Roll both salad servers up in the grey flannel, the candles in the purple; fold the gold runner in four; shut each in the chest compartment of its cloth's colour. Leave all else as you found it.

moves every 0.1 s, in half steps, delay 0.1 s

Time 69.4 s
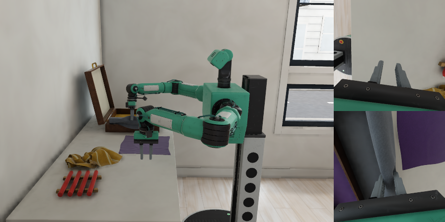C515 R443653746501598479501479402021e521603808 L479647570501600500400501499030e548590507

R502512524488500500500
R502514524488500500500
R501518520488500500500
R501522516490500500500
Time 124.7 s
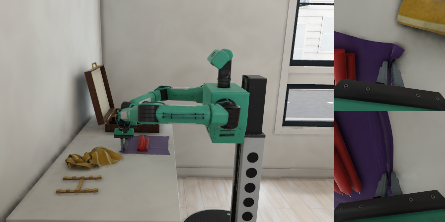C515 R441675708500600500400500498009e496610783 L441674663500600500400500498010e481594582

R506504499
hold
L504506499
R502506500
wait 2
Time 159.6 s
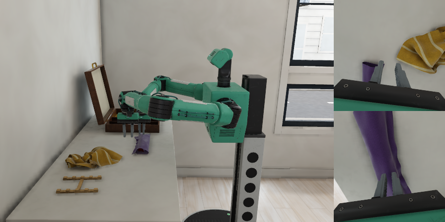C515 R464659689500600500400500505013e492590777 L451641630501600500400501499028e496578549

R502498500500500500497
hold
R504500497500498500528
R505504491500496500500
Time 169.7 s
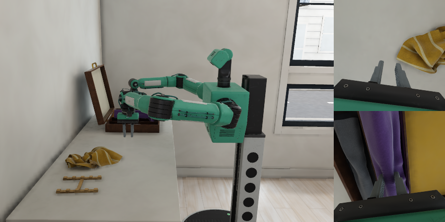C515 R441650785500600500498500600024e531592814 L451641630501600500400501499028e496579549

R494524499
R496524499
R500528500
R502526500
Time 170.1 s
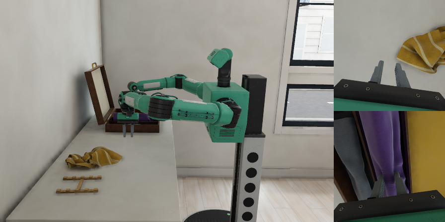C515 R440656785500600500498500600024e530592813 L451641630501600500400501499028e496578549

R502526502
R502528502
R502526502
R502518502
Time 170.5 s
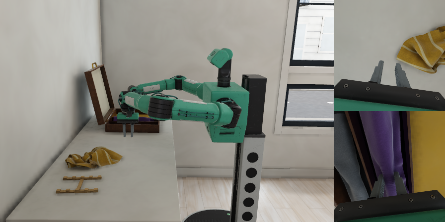C515 R440663786500600500498500600024e529594813 L451641630501600500400501499028e496578549

R502510502
hold
hold
R502498498
hold
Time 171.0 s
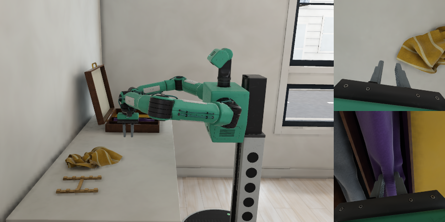C515 R440666787500600500498500600024e529596813 L451641630501600500400501499028e496578549

hold
hold
hold
R502498498500500500510
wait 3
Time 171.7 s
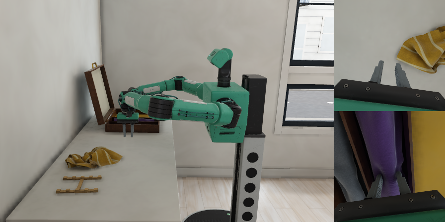C515 R440666786500600500498500600034e529596813 L451641630501600500400501499028e496578549

hold
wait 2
R504482499
R504464499500500500503
R504446497500498500500
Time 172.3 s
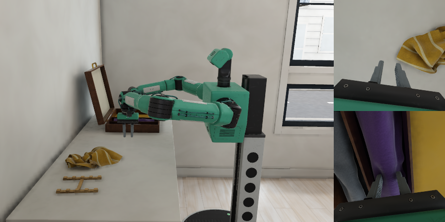C515 R440664787500600500498500600035e529595813 L451641630501600500400501499028e496578549

R501436494500494500500
R498434490500488502500
R494438487502482502500
R489440480502478500500e479474485
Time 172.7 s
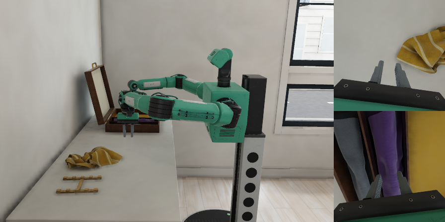C515 R440651785499600500492500600037e530592814 L451641630501600500400501499028e496578549

R483440472500478500503
R479442469500480500500
R476442463500480500500
R476450463500482500500
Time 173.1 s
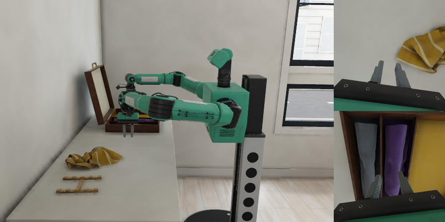C515 R435638780499600500476500597040e526587810 L451641630501600500400501499028e496579549

R476458463500484500500
R481468471500488500500
R486476476500492500500
R494486487
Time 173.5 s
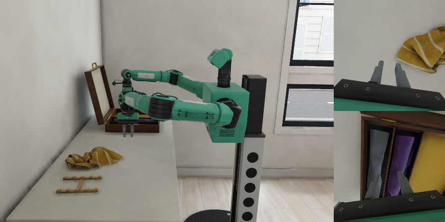C515 R430630773500600500465500594040e519584805 L451641630501600500400501499028e496579549

hold
hold
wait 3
R502500500
hold
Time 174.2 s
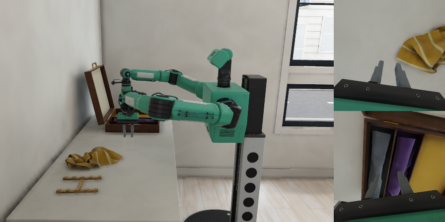C515 R429629772500600500465500594040e518583804 L451641630501600500400501499028e496579549

hold
hold
R504498475502496500500 L501496484500502500500
R504500451502490500497 L501494465500506500500
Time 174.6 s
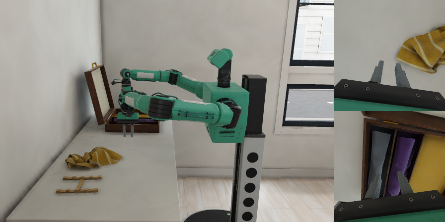C515 R429630772500600500464500593040e518583804 L451641630501600499400501499028e496579549

R507500426500486502500 L500492449500508502500
R508502412500484502500 L500492439500510502500
R508504408500484500500e467492471 L500492437502512502500e528504461
R506506408500484500500 L499492443502512500500e527500465
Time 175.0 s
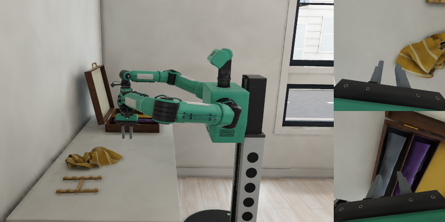C515 R430631755499600501454499589037e514583801 L451640619500600500400500506028e501580542

R508506408500480500500 L500492447500512500500
R508508408500478500497 L498492450498514500500
R510508407498478500500 L498490452500514500500
R510508407498478500500 L499492454500514500500
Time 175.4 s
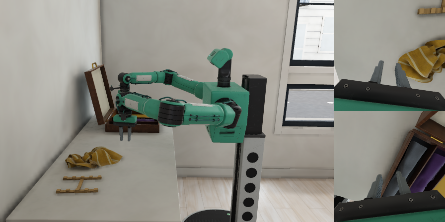C515 R431633735500600501441499581034e507581794 L450638607500600500401500516028e507580534

R510508407500478500500 L497492456498514500500
R510510407500478500500e462496449 L497490458500514502500
R510510409500476500500 L498490460500514502500
R512510409500476500500 L498492460498514500500
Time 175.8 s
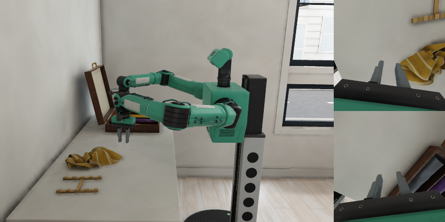C515 R433635714500600501428499569034e499581784 L449637597500600501404500527028e512581529

R512512407500478500500 L496492460498514500500e513496490
R510514407498478500497 L494492462500514500500
R510514409498478500500 L494492464500516500500
R510514411500478500500 L496494464500516500500
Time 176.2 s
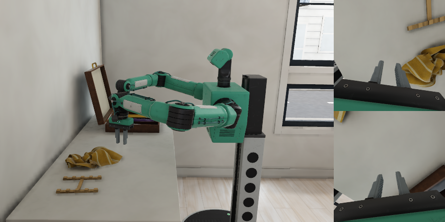C515 R435638693500600500417500556031e491582772 L447636589500600500407500538028e516581526

R508516412500478500500 L496494464500514500500
R508518412500476500500 L497494466498514500500
R507518416498478500500 L495494468498514500500
R507520416498478500500 L495494468500514500500
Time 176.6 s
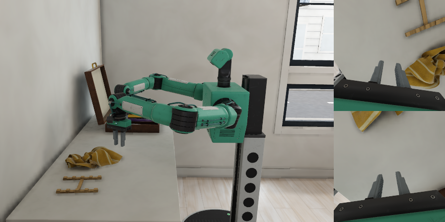C515 R437642673500600501408500540031e484584757 L446635581500600500412500548028e519582523

R507522416500478502500e479512420 L495496470500514502500
R505524416500480502500e483510420 L495496470500514502500
R504528412498484500500 L493496471500514500500
R502534411498490500500 L492498473498514500500
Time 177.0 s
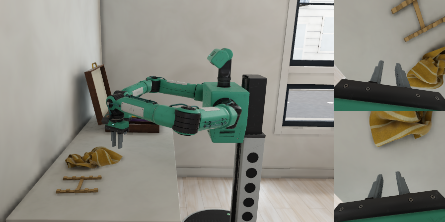C515 R438648654500600501403500525031e480586740 L444634573500600501418499557028e522583521

R501544419500492500500 L492498475498516500500
R503550429500494500500 L494496475500514500500
R500552451498496502500 L497498478500512500500
R500552474 L501498484498510500500
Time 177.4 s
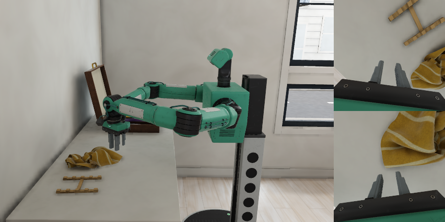C515 R438658637501600501402500520031e478592722 L442634567500600501425500566028e523584520

R498548490 L502496488498506500500
R499538496 L503496491500504500500
R500522500
hold
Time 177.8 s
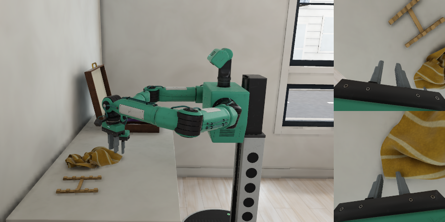C515 R437668634500600501402500519031e478598718 L442634564500600500428500570028e524585519

hold
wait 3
R501498504
R501496506
hold
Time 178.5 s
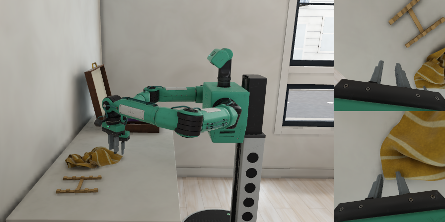C515 R437668634499600500402499519031e478599718 L442634564500600500428500569028e524585519

hold
hold
R500506500
R500514500
R500518500
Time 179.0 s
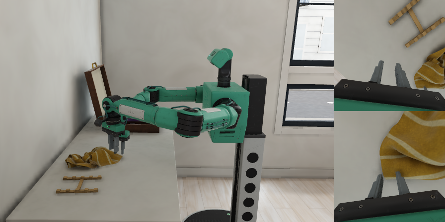C515 R437669634499600500402499519031e478599718 L442634564500600500428500569028e524585519

R500516500
R500516502500500498500
R498514502
hold
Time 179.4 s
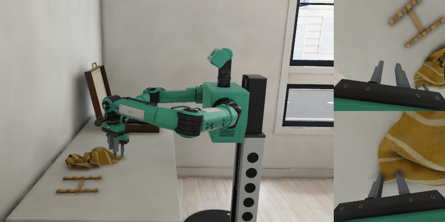C515 R436673634500600500402500519031e478602717 L442634564500600500428500569028e524585519

R502502500498500500497
hold
R502500502500500500500
hold
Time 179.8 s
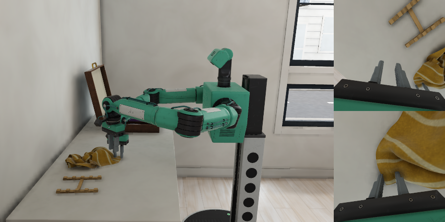C515 R436674634500600500402500519028e478602716 L442634564500600500428500569028e524585519

hold
R502500502
R502502502
R502502502500500500503
R502502502
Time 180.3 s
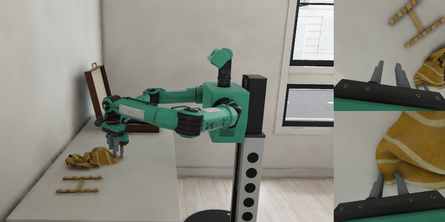C515 R436674634500600500402500519028e478603716 L442634564500600500428500569028e524585519

hold
R503502504500500500497
R503504504
hold
R502504502500500500492
hold
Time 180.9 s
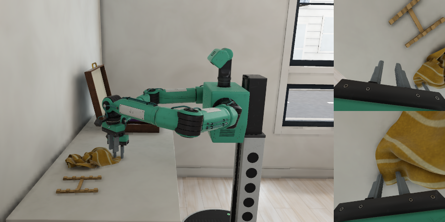C515 R436674634500600500402500519031e478603716 L442634564500600500428500569028e524585519

hold
hold
R503504504500500500496
hold
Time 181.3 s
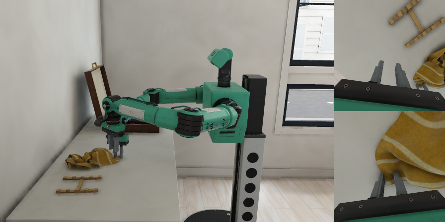C515 R436674634500600500402500519020e478603716 L442634564500600500428500569028e524585519

R503504504500500498494
hold
R502504502502500500495
hold
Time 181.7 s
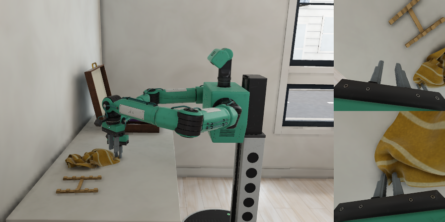C515 R436674634500600500402500519009e478603716 L442634564500600500428500569028e524585519

R502504502500500500495
R502504502500500500495
hold
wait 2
R503504504500500500490
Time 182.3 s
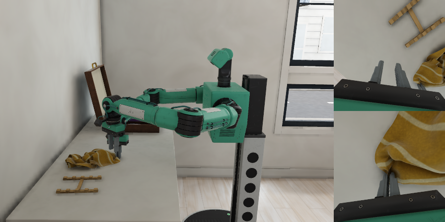C515 R436674634500600500402500519004e478603716 L442634564500600500428500569028e524585519

hold
hold
hold
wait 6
R514496502500502498500
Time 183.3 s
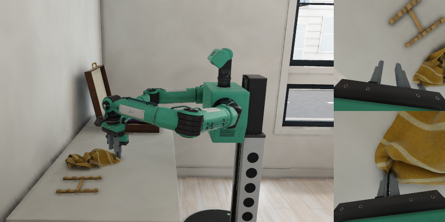C515 R436674634500600500402500519003e478602716 L442634564500600500428500569028e524585519

R528486500500506498500
R540482496500512500500
R550484494500516500500 L503496504
R554490496500516500500
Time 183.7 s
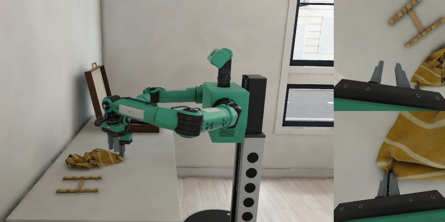C515 R442672633500600500403500526003e478601718 L442634564500600500428500569028e524585519

R554494496500516500500
R554496496500518498500
R556498495500518498500
R558498495500518500500
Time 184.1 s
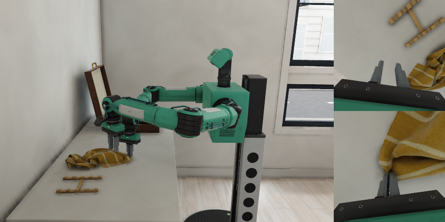C515 R454671632501600500408501538003e478599721 L442634564500600500428500569028e524585519

R558496497500518500500
R558496497500516500500
R558498495500516500500
R560498495500518500500
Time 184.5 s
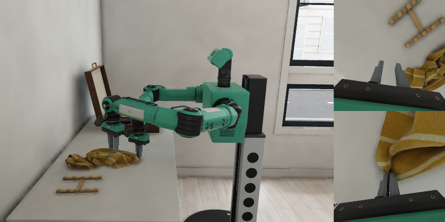C515 R467671630500600500413500550003e478598722 L442634564500600500428500569028e524585519

R562496496500518498500
R562498496500518498500
R562498496500518500500
R558498497500516500500
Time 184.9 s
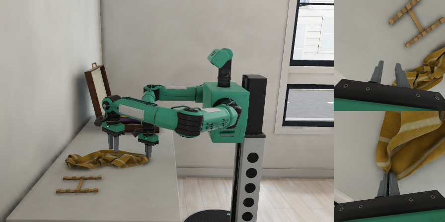C515 R480671629500600500421501561003e478597722 L442634564500600500428500569028e524585519

R552498498500514500500
R542498499500510498500
R530498499500508498500
R518498499
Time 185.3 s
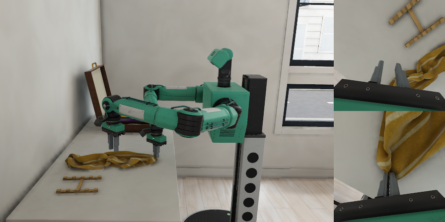C515 R490671628501600499427501568003e478597720 L442634564500600500428500569028e524585519

hold
hold
hold
hold
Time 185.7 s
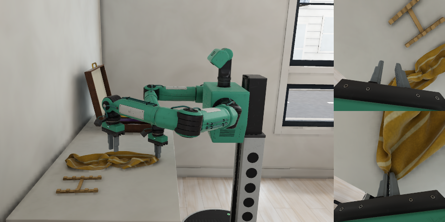C515 R491671628501600499428501569003e478597719 L442634564500600500428500569028e524585519

hold
hold
R503500504500500502527
hold
R502498502
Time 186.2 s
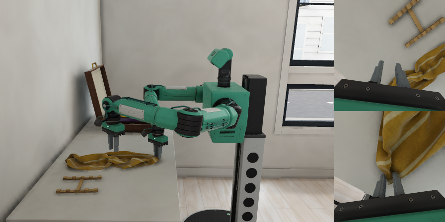C515 R491671628500600500428500569027e478597719 L442634564500600500428500569028e524585519

hold
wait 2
R502480500 L510496488500494502500e509496494
R504460497 L520496475498488502500
R505450491500502500500 L531496463498482500500
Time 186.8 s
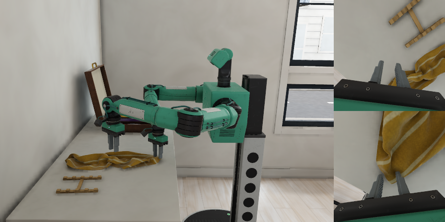C515 R491669628500600500428501569030e478596719 L443634563500600501427500568028e525584518

R500452488500506500500 L536498460500476500500
R487462480500512500500 L538502462500474500500
R469472472502516500500 L537504464500474500500
R452478465500518498500 L537508468500472500500
